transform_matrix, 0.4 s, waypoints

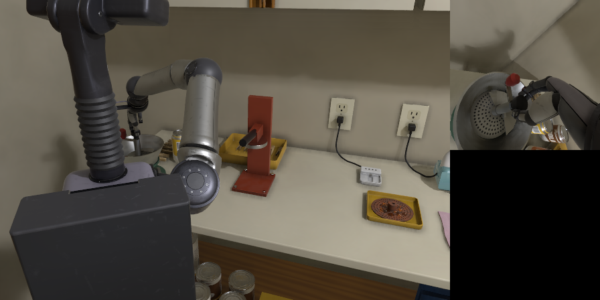R 610 -72 184, -2 0 -100, 99 10 -2, 25, tips 11 21 104, 20 58 105, 5 58 105, -9 34 50. Base. Camera -572 -48 671, 86 -25 -44, -28 -96 -2
matrix: -0.101 0.995 -0.016 0.610 0.995 0.101 0.005 -0.072 0.006 -0.015 -1.000 0.184; gripper: 0.025; thumb: 0.011 0.021 0.104; index: 0.020 0.058 0.105; middle: 0.005 0.058 0.105; ring: -0.009 0.034 0.050
base: 0.000 0.000 0.000

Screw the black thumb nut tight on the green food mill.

matrix: 0.845 0.535 -0.006 0.610 0.535 -0.845 -0.003 -0.073 -0.006 -0.001 -1.000 0.186; gripper: 0.010; thumb: 0.015 0.038 0.099; index: 0.019 0.047 0.102; middle: 0.005 0.050 0.102; ring: -0.009 0.036 0.047
